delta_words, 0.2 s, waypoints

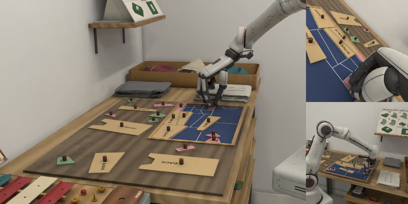R 232 468 1627, -2 100 -2, -100 -2 -7, 2, tips 21 55 177, 34 77 178, 9 78 178, -14 58 89, -30 57 81. Base. Camera 503, -1 27 96, 100 3 0

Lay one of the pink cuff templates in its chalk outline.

R down 1 open 3t500498500i500502500m500502500r500500501l500499501 B500500500
